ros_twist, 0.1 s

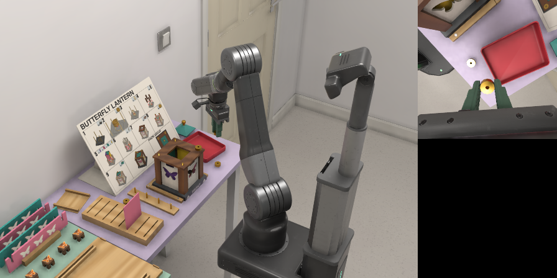R 433 -319 133, 0 0 -100, 84 -54 0, 24. Base. Camera -444 1200 1378, 42 -69 -59, -85 -52 1

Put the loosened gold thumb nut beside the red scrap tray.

twist: {linear: {x: -0.102, y: -0.171, z: -0.169}, angular: {x: 0.03, y: -0.01, z: -2.12}}
gripper: {position: 0.000}
cmd_vel: {linear: {x: 0.000, y: 0.000}, angular: {z: 0.00}}
